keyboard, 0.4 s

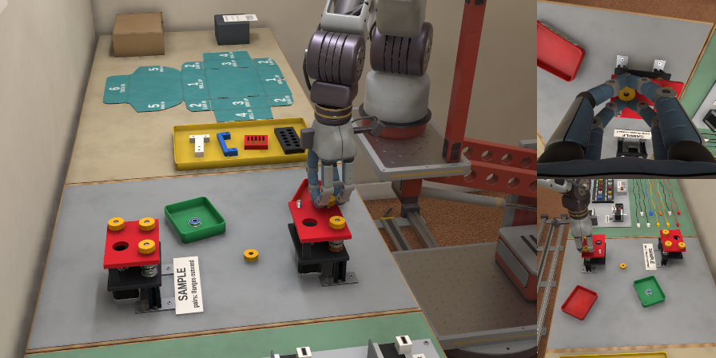R 103 582 956, 0 100 1, 28 1 -96, 0, tips 19 -5 146, 18 5 147, -18 5 146, -18 -5 146. Camera 1502, 0 50 87, 100 0 0

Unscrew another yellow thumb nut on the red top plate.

> q50 l1
